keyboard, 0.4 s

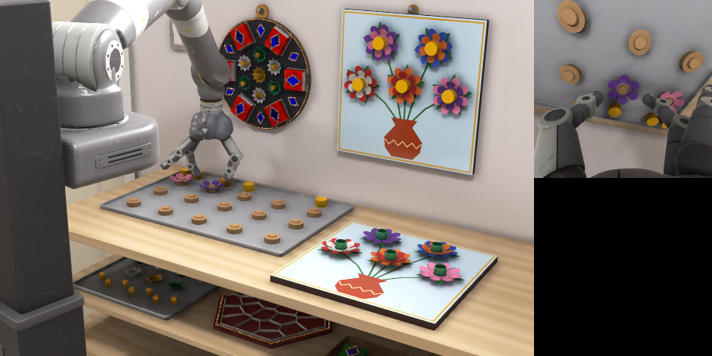R -143 666 2007, -1 100 8, -95 -4 31, 67, tips 0 -46 175, 30 125 157, 0 44 178, -30 124 158. Base. Camera 1527, 0 32 95, 100 -1 0

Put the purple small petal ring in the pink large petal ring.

> a1 f8 x5 thumb 0 2 0 index 0 -1 1 middle 0 -4 -1 ring 0 -2 1
